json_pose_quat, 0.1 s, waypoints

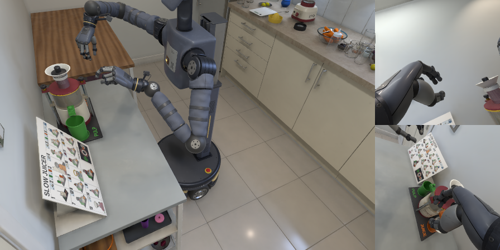R 479 -198 1094, 1 1 -100, 70 71 1, 36, tips 15 21 124, 23 73 126, 6 72 125, -10 41 66, -21 39 59. L 482 77 1123, 87 -41 -27, -28 3 -96, 24, tips 15 -27 124, 23 -67 125, 6 -66 125, -10 -40 66, -21 -39 60. Base. Camera 560 1033 1718, -34 -63 -69, -90 44 4
{"right": {"position": [0.479, -0.198, 1.094], "rotation": [0.002, 0.378, 0.926, 0.005], "gripper": 0.036, "thumb": [0.015, 0.021, 0.124], "index": [0.023, 0.073, 0.126], "middle": [0.006, 0.072, 0.125], "ring": [-0.010, 0.041, 0.066], "little": [-0.021, 0.039, 0.059]}, "left": {"position": [0.482, 0.077, 1.123], "rotation": [0.300, -0.459, 0.652, -0.524], "gripper": 0.024, "thumb": [0.015, -0.027, 0.124], "index": [0.023, -0.067, 0.125], "middle": [0.006, -0.066, 0.125], "ring": [-0.010, -0.040, 0.066], "little": [-0.021, -0.039, 0.060]}, "base": [0.000, 0.000, 0.000]}

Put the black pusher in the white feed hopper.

{"right": {"position": [0.442, -0.210, 1.083], "rotation": [-0.001, 0.376, 0.927, -0.001], "gripper": 0.037, "thumb": [0.015, 0.020, 0.124], "index": [0.024, 0.073, 0.125], "middle": [0.006, 0.073, 0.125], "ring": [-0.010, 0.041, 0.065]}, "left": {"rotation": [0.300, -0.459, 0.651, -0.524], "middle": [0.007, -0.066, 0.125]}}
